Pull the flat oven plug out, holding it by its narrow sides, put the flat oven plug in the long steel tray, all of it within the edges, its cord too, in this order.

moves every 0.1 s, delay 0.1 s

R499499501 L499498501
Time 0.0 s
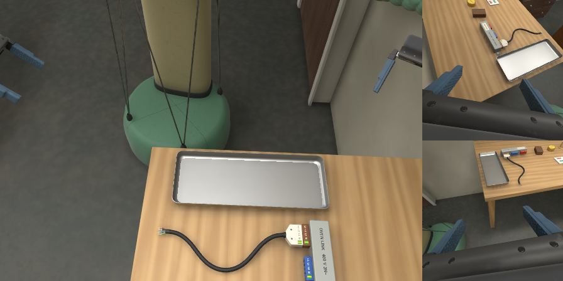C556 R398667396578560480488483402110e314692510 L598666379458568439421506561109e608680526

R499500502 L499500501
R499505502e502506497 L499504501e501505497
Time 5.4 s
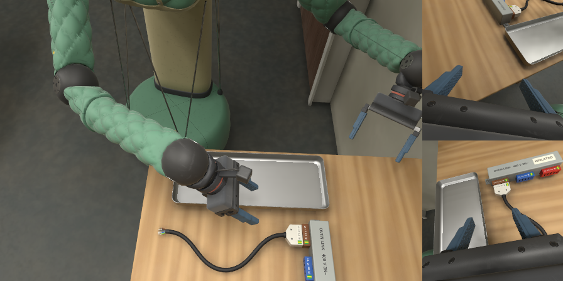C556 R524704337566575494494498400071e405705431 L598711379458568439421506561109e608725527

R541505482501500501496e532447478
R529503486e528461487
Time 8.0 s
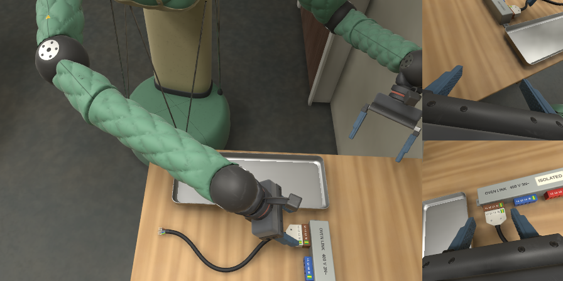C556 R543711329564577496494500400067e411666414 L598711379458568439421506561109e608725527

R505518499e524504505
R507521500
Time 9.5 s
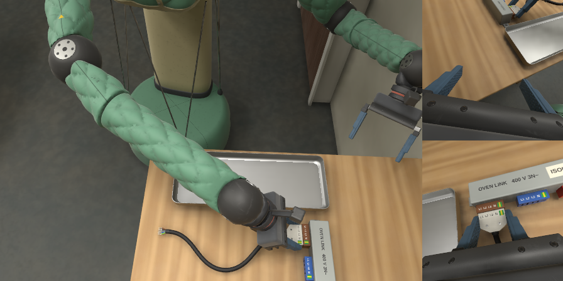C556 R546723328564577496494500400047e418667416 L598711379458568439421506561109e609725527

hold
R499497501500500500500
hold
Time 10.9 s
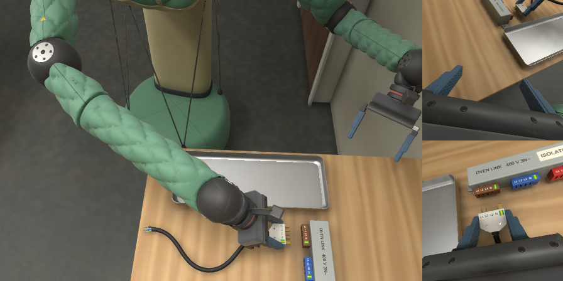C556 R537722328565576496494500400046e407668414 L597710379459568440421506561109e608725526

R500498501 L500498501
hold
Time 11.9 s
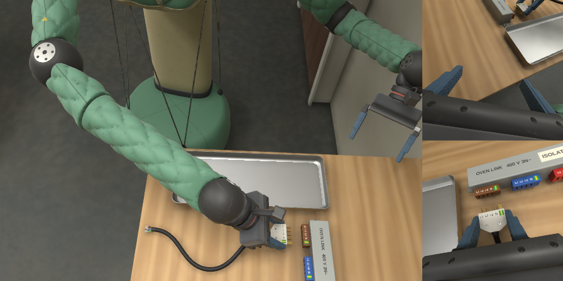C556 R537722328564576496494500400046e407668414 L598711379458568439421506561109e608725527

R498468502500501501500
R498457501
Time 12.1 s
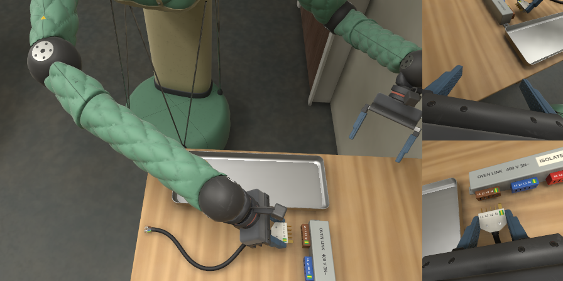C556 R537719328564576496494500400046e406666414 L598711379458568439421506561109e608725527

R499450501500501501500
R500448502500501501500
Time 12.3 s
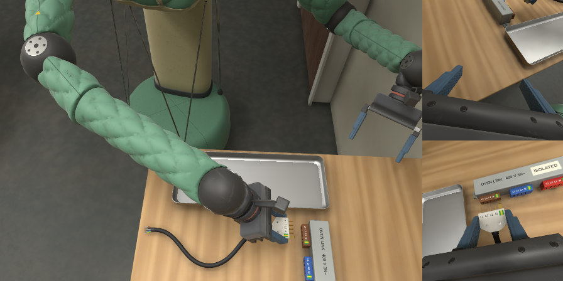C556 R537710328564577495493500400046e404661412 L598711379458568439421506561109e608725527

R500446502500502500500
R499446502500502500500
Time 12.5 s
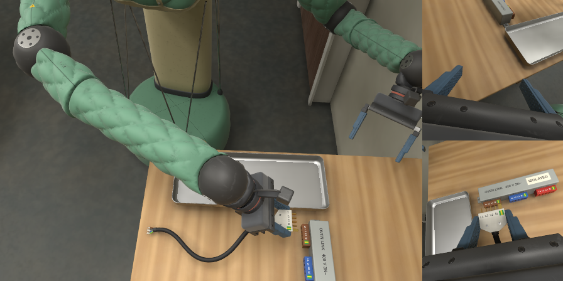C556 R537700328563577495492500400046e403654411 L598711379458568439421506561109e608725527

R499448504500501501500
R501448507500501501500
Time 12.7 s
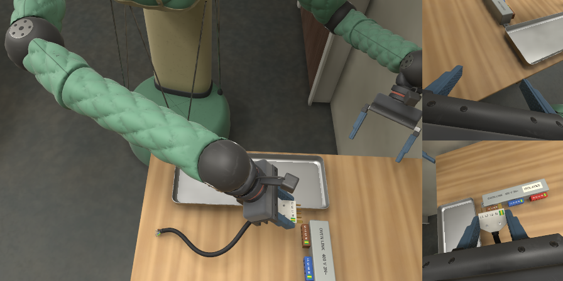C556 R537689328563577494490500400046e402648410 L598711379458568439421506561109e608725527

R506455519500502501500
R510465531500502501500
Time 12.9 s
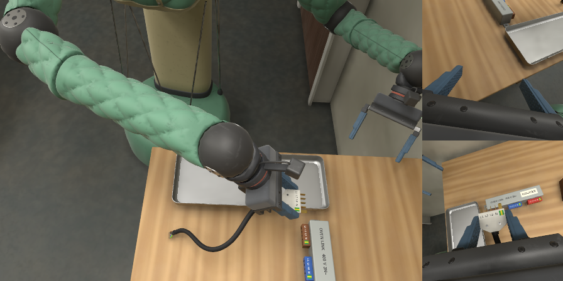C556 R538677329562578494490500401046e401641409 L598711379458568439421506561109e608725527

R514478541500502501500
R515492546500501501500
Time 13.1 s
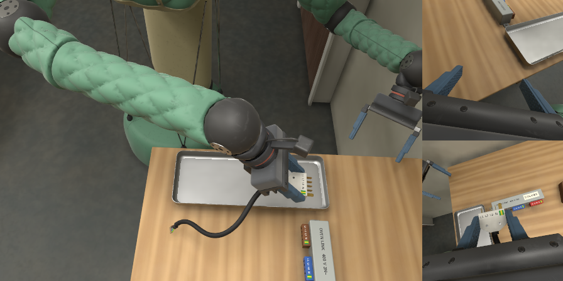C556 R540670336562578492488500401046e399636409 L598711379458568439421506561109e608725527

R516501548500501501500
R516503547500501501500
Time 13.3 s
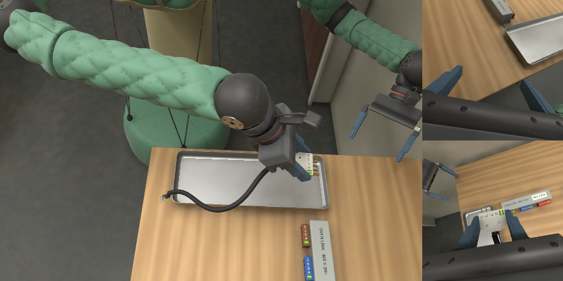C556 R544668345561579492486500401046e398634409 L598711379458568439421506561109e608725527

R516504545500501501500
R514503541500501501500
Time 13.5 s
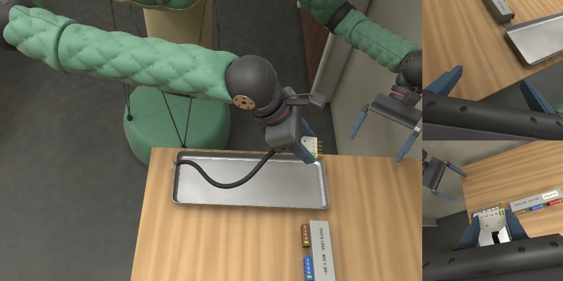C556 R548669355560579491485500401046e397632409 L598711379458568439421506561109e608725527

R510502532
R506500521
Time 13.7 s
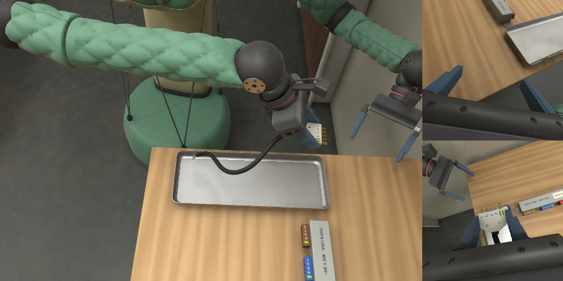C556 R551671364560580490484499401046e398631409 L598711379458568439421506561109e608725526

R502499511
hold
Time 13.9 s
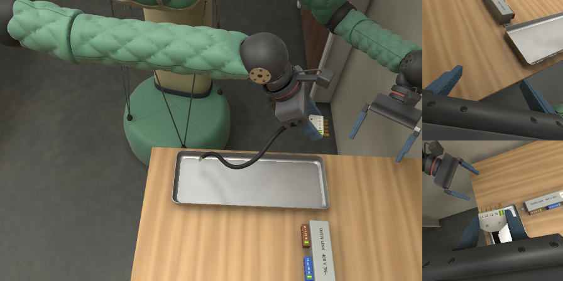C556 R553671368560580490484499401046e398630409 L598711379458568439421506561109e608725526

R499498502500501500500
hold
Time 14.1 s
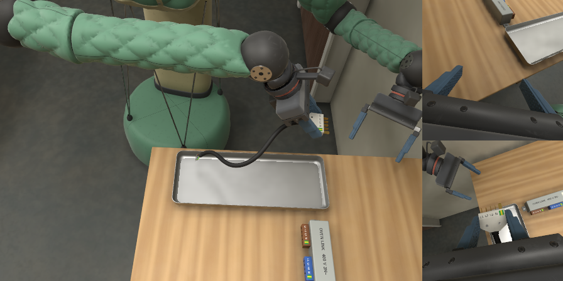C556 R553671369560580490484500401046e398630409 L598711379458568439421506561109e608725526

hold
hold
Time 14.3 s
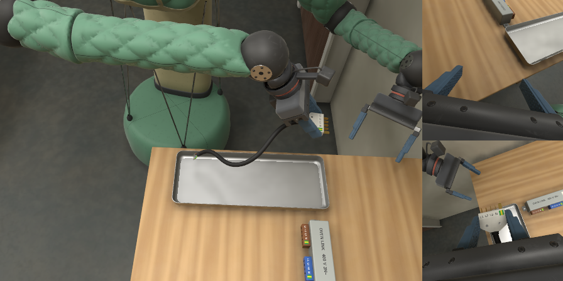C556 R553671369560580490484500401046e398630409 L598711379458568439421506561109e608725526

hold
R500498501
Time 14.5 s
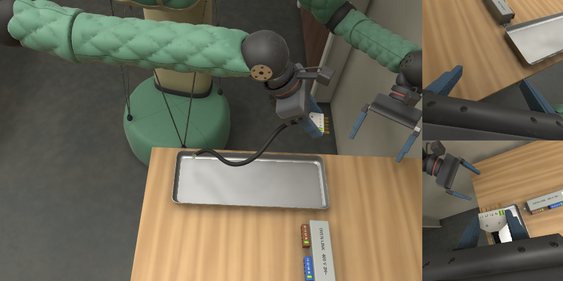C556 R553671369560580490484500401046e398630409 L598711379458568439421506561109e608725527

hold
R500499501
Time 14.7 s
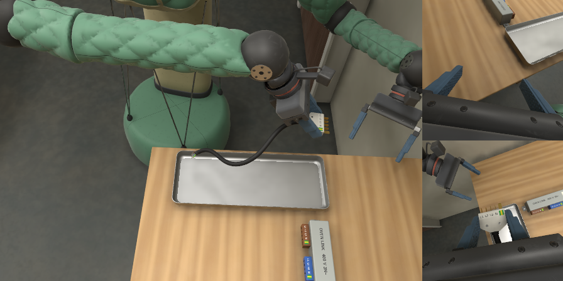C556 R553671369560580490484500401046e398630409 L598711379458568439421506561109e608725527

hold
hold
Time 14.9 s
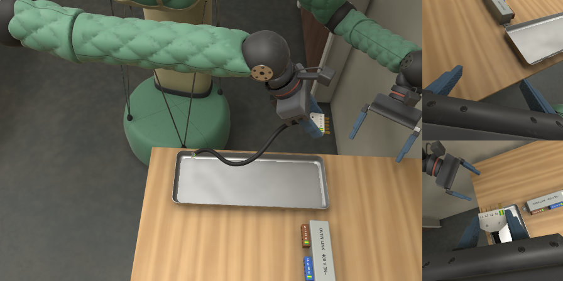C556 R553671369560580490484500401046e398630409 L598711379458568439421506561109e608725526

hold
R499505501
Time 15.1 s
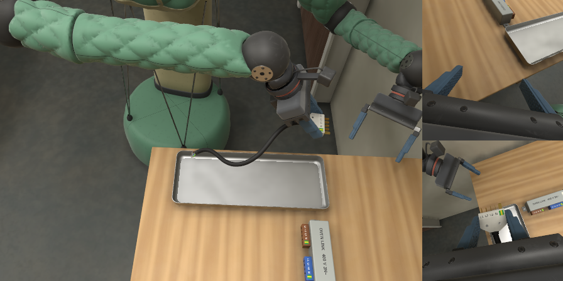C556 R554671369560580490484500401046e398630409 L598711379458568439421506561109e608725526

R499515501
R500526502
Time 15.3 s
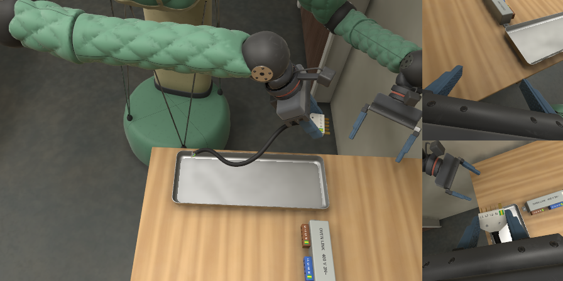C556 R553672369560580490484500401046e398631409 L598711379458568439421506561109e608725526

R501534501500499501500
R503536500
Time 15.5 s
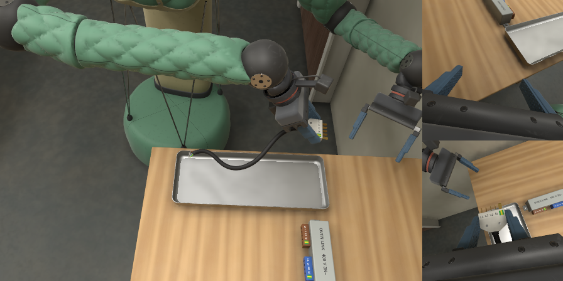C556 R554678369560580490484500401046e398634409 L598711379458568439421506561109e608725526

R504534499500500500500
R505533498
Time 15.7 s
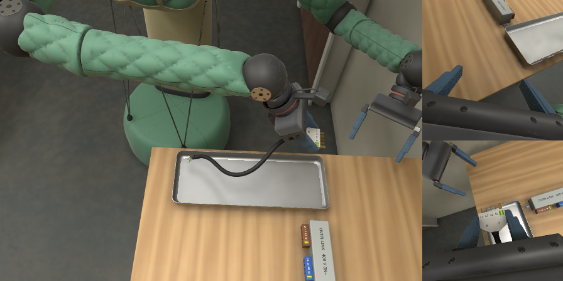C556 R554686369559580491485500401046e400638409 L598711379458568439421506561109e609725526

R505533498 L499497502
R505534497
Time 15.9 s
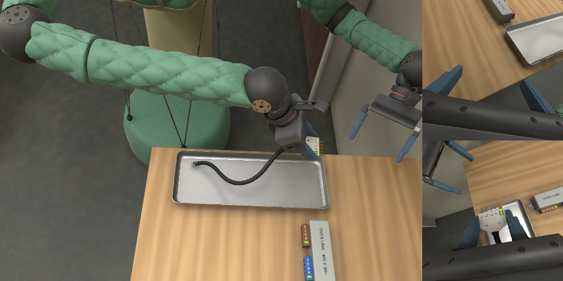C556 R556694368559580491484500401046e401643410 L598711379458568439421506561109e609725526

R505532497
R504531498
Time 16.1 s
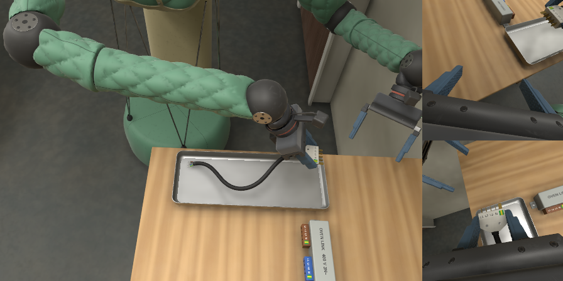C556 R557702367559580491484500401046e403647410 L598711379458568439421506561109e609725527

R503530500
R501527500
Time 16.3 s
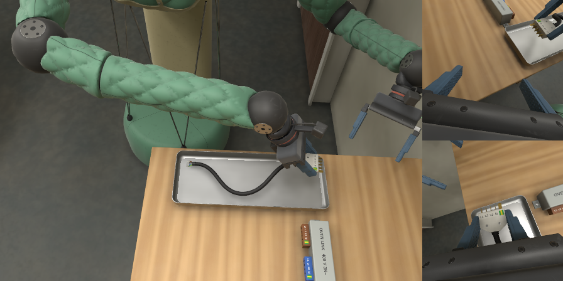C556 R558709367559580491485500401046e405652411 L598711379458568439421506561109e608725527

R499524501
R498518501
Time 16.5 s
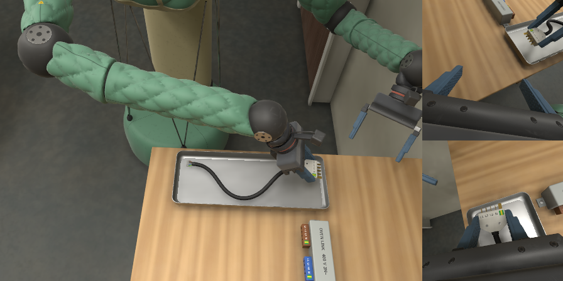C556 R559716366559580491484500401046e407655412 L598711379458568439421506561109e609725527

R499512501
R499510501
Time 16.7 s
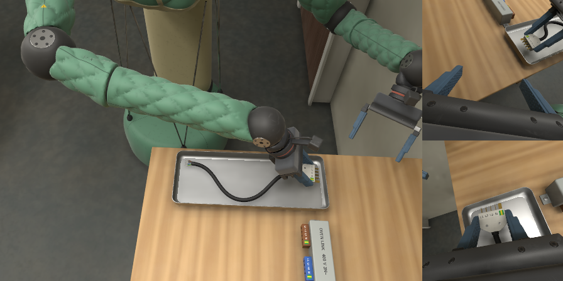C556 R559720366559580491484500401046e407658412 L598711379458568439421506561109e609725527

R499508502
R499503502
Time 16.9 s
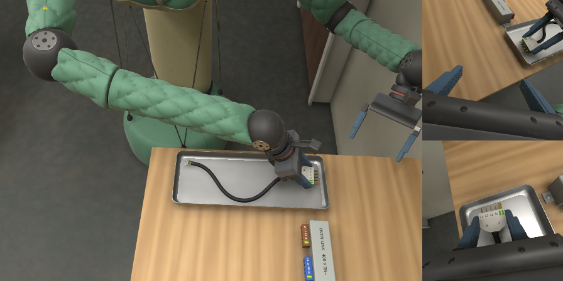C556 R559723366559580491484500401046e407659412 L598711379458568439421506561109e609725527

hold
hold
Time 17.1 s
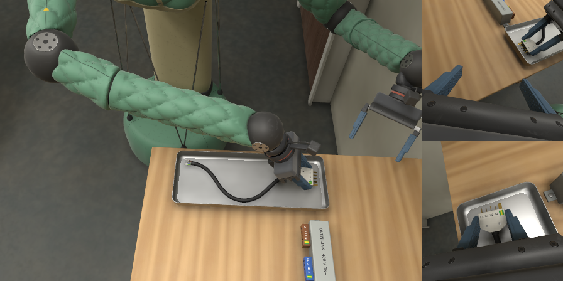C556 R559724366559580490484500401046e407660413 L598711379458568439421506561109e609725527

R499498501500500500510
R499498501500500500509
hold
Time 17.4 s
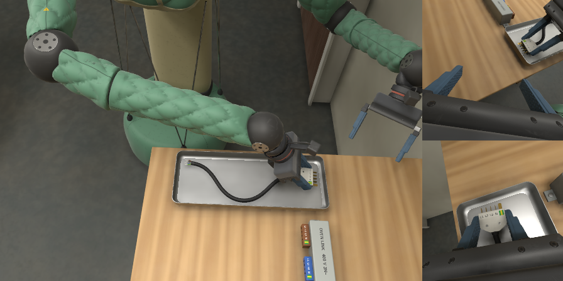C556 R558724366559580491484500401046e407660413 L598711379458568439421506561109e608725527

hold
R499497501
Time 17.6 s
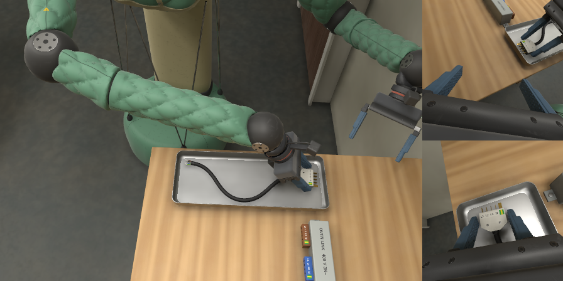C556 R559724366559580491484500401055e407660413 L598711379458568439421506561109e609725527

R498491502
R496483502
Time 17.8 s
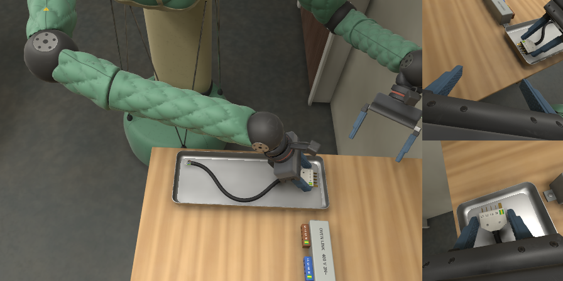C556 R558724366559580491484500401055e407660413 L598711379458568439421506561109e609725527

R493476502
R491470502500500500516
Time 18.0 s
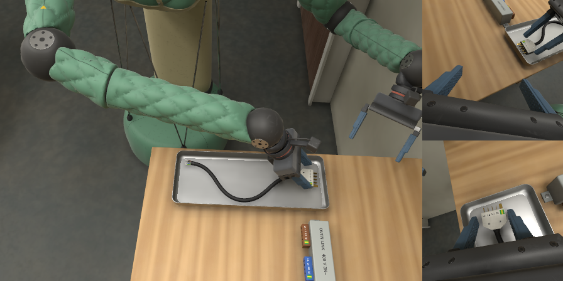C556 R558720366559580490484500401055e406658412 L598711379458568439421506561109e609725527

R488464503
R486458503500500500523
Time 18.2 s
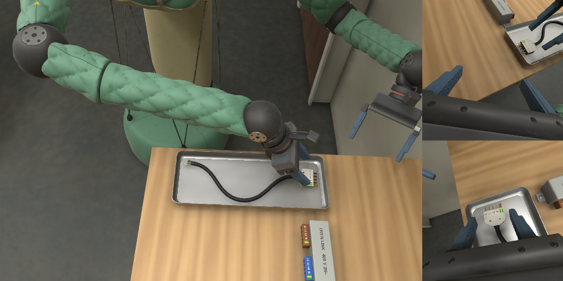C556 R556713367559580491484500401071e404655411 L598711379458568439421506561109e608725527

R485457503
R485458503500500500505
